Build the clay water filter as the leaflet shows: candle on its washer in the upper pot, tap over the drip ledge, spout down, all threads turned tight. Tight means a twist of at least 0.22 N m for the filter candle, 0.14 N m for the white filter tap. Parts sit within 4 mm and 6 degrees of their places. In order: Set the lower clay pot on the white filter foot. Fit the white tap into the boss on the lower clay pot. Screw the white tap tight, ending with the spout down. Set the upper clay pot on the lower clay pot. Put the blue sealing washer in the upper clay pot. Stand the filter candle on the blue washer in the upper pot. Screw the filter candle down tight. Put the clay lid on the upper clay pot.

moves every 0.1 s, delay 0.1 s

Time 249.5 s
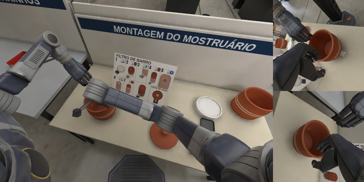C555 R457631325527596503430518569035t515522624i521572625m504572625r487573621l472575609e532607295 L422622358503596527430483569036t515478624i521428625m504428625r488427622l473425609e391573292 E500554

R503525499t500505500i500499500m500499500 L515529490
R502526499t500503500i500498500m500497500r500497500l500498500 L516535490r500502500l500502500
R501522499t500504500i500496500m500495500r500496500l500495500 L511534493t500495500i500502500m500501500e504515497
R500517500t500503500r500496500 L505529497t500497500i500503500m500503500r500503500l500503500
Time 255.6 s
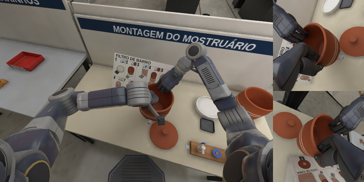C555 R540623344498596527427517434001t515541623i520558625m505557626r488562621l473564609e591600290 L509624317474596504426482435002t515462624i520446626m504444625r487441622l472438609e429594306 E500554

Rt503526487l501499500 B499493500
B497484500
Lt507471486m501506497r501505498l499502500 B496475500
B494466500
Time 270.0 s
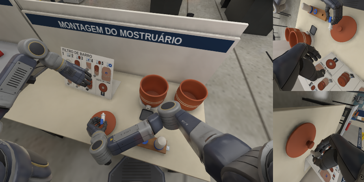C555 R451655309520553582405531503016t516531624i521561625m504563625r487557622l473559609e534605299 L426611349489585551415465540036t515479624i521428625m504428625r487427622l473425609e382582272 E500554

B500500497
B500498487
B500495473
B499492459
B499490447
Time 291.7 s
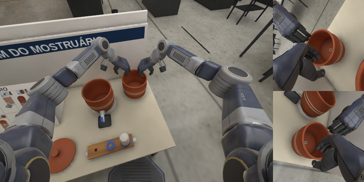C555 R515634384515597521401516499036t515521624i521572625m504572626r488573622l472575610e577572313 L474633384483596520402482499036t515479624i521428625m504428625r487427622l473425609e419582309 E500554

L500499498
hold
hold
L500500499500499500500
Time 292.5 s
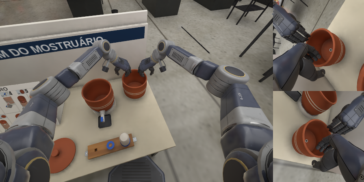C555 R516637385517596521402517499036t515521624i521572625m504572626r488573622l472575610e575572314 L474637385483596521402483499036t515479624i521428625m504428625r487427622l473425609e421582309 E500554

R500527499t500504500i500496500m500495500r500495500l500497500 L500528499t500496500i500504500m500504500r500504500l500504500e508508499
R500523498500500499500t500504500i500496500m500495500r500495500l500495500 L500524499t500496500i500505500m500505500r500505500l500505500e507506500
R500517498t500503500m500496500r500495500 L499517499t500497500i500505500m500505500r500505500l500505500
R500509498t500502500i500499500m500499500l500496500 L500509498t500496499i500502499m500501499
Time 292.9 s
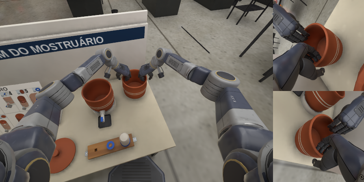C555 R516648385518596521402518499027t515526624i521568625m504568625r488568622l472571610e572577313 L474648385483596520402483499027t515474624i521432625m504432625r487432622l473430609e423586308 E500554

Rt501511497i500495499m500497499 Lt501485496i500508498m500503499
Rt500501500i500498500m500499500 Lt500497500i500502500m500501500
Rt500505499i500497500m500498500r500495500l500495500 Lt501492498i500505499m500503500r500505500l500505500
Rt499498502i500499501m500497501 Lt499503502i500501501m500503501
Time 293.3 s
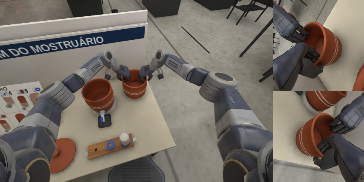C555 R516650385518596521402518499018t516532623i521565625m504565625r488566622l472568610e571578313 L474650385483596521402483499014t515465623i521437625m504435625r487434622l473432609e424587308 E500554

Rt500501501i500496500m500495500r500494500 Li500502501m500504501r500505500l500505500
Rt500501501i500496500m500495500r500499500l500500499 Lt499502502i500501501m500504500l500499500
Rt500504500i500495500m500494500 Lt500499501i500504500m500505500r500500499
Rt500505500i500496500m500495500 Lt500497501i500505500m500505500
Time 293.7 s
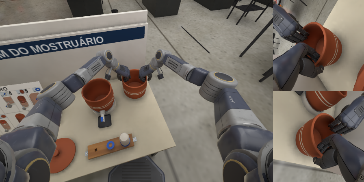C555 R516650385517596521402518499013t515532624i521561625m504561625r488562622l472566609e571578313 L474650385483596521402483499013t515467624i521439625m504439625r487438622l473435609e424587308 E500554

Ri500495500m500499500 L499499499t500496500i500505500m500505500
Rt500504500i500495500 Lt500495500i501500500m499500500
Rt500504500i500499500 Lt500494500i500499500r500499500
Rt500504500
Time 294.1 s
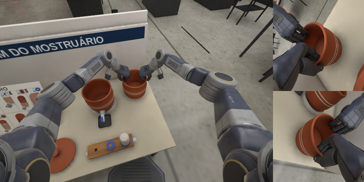C555 R516650385517596521402518499006t515537624i521558626m504560626r488563622l472566609e571578313 L474650385483596521402483499006t515463625i521442626m504441626r487437621l473434609e424587308 E500554

Rt500505500i500500499 Lt501492497i499508498m500505498r500501500
Rt501508497i500492498m500496498r500497499 Lt502481491i499515494m501509496r501503499l500501500
Rt502519492i499485495m501492497r500496498l500499500 Lt504472485i499520492m501512495r501504499l500502500
Rt503528485i499480492m501489495r500494498 Lr501504499
Rl500498500 Lr500503499
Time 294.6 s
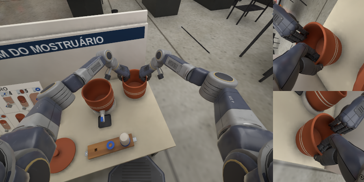C555 R516650385517596521402518499003t515540624i521558626m504559626r487562622l472566609e571578313 L474650385483596521402483499003t515460624i521443625m504442625r488438621l473434609e424587308 E500554

Rt503528486r501496499 Ll500502500
R501499498m500491496l500498500 Lr500503499
Rt503528486
hold
R501497498 L499497499
R501490498 L499490499
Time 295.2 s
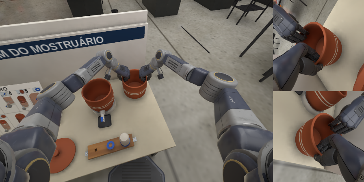C555 R516650385517596521402518499002t516540624i524556626m504558625r488561622l473565609e571578313 L474650385483596521401483499002t515460624i521443625m504443625r488438621l473435609e424587308 E500554

R501480498 L499480498500499500500
R499467497e506483503 L498467498
R497459496e506478503 L496459496
R496451495e505475504 L495451495
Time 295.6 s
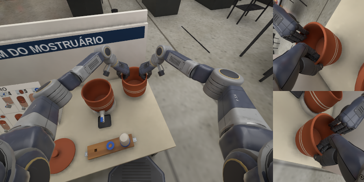C555 R515641384517596521402518498002t516540624i524556626m504558625r488561622l473565609e573575313 L474641384483596520402483499002t516460624i521443625m504442625r488438621l473435609e422585308 E500554

R495446494 L493446495t502473487l500502499
R494444495i496481492l500498500 L493444495e490474505
R492445494 L491444494
R488446491 L487446492
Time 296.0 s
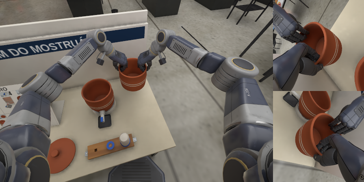C555 R513620383517596521402518498001t518540624i528556626m504558625r488561622l474565609e576565314 L471620382483596520401483499002t515460624i521443625m504442625r488438621l473435609e416577309 E500554

R483450487i490480491m501493497e494474504 L480449488
R474457482e490475503 L472456483i499517493r500504499l499501500
R466465477t498530485i491480490l500498500e487480503 L464464479
R460475474e483486504 L459475475
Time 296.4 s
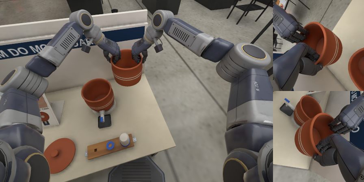C555 R503601377517596521402518499002t519540624i526555626m505557625r488561622l473564609e575553315 L462601377483596520402483499002t515460624i520443626m504442626r488438621l473435609e409569307 E500554

R457484473i495480490m500493497l501498499e479489505 L456484473
R456492472i500482492e477494505 L455492472
R456495471e475495505 L455495471
R456496471t505529486l499500500e473495504 L456496471
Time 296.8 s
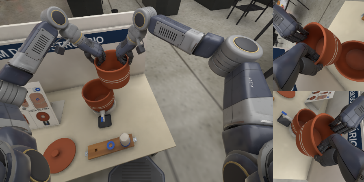C555 R485597366518596521402518498001t515540624i524556626m505558625r488560621l474564609e568549317 L444598366483596521401483499002t515460624i520443626m504442626r487438621l473435609e396570297 E500554

R457496471i494480491e472496503 L457495472
R461496473e472495502 L460495474
R467496477t501530485i493480490e474496501 L466496477
R476496482e480498500 L475496483
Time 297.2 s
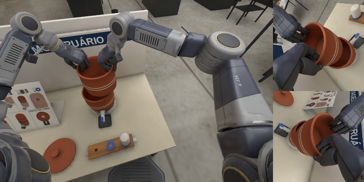C555 R467598356518596521402518499002t518540624i527555626m505557625r488560621l474564609e557547319 L426598355483596520401483499002t515460624i520443626m504442626r487438621l473435609e386574284 E500554

R485496488e484499500 L484495489
R494496494i498481491l500499500e490499500 L493493493
Re495499500
Rt505529486i500482493
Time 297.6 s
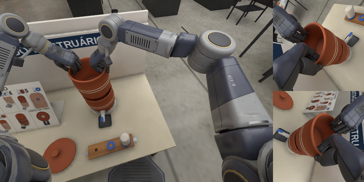C555 R461597352518596521402518498002t514540624i518556626m504558625r488560621l473564609e551547319 L419597351483596520401483499002t515460624i520443626m504443626r487438621l473435609e383574278 E500554

Ri502483494 Lt503474487i500518492r500504499l498501500
R501497497 L501497498
R501499496t506529486i500481492l499499500 L501500497
R501501496499501499500 L501503496499500499500
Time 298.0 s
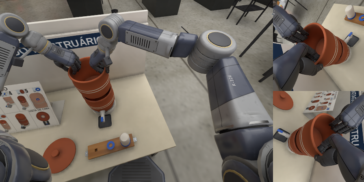C555 R461598352517596521402518498002t514540624i518557626m504558625r488560621l474564609e551547319 L419597351483596520401483499002t515460624i521443626m504443625r487439621l473436609e383574278 E500554

R501502497 L501504496
R501501497499500499500 L501503497499499499500
R501499497
R501495497t507529485l498499500
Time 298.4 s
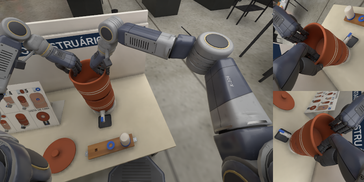C555 R461600351519596519402519498002t514540624i520556626m504558625r488560621l474564609e550548319 L419600351485597519401485499002t515460624i521443626m504443625r487439621l473436609e383576277 E500554

hold
Lt502473487i499517493r501505498l499501500
R502497498
R502499498501501500500 L502499498
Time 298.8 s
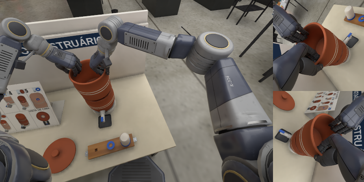C555 R460599351519596519402519498002t515540624i521556626m504558625r488560621l473564609e550548319 L419600351485597519401485499002t515461624i521443626m504443625r487439621l473436609e383576277 E500554

R502501498i499481491l498498500 L502501498
R502503498 L502502498
R502503498 L501502498501500501500
R502503498t508530485i502483493r500498500l498497500 L501502498
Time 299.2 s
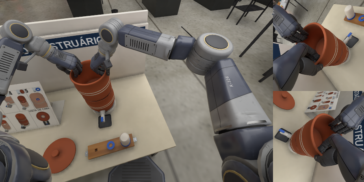C555 R461601351519596519402519498002t514540624i517556626m504558625r488560621l472564609e550549319 L419602351485597519401485499002t515461624i521443626m504443625r488439621l473436609e383577277 E500554

R502504499t506521491i503488495m500495498r500499500l499498500 L501504498t501481492i499512495m500506497r500503499
R502503499t502506498i501496499m500498499l500499500 L501503498t500494498i500504499m500502499r500501500l499500500
Rt500499500i499501500m500501500r500501500l500501500 L501500498t500501500i500499500m500499500r500499500l500499500
R501500499t499498500i498502500m500502500r500503500l500503500 L500501498t500502500i500497500m500498500r500498500l500497500
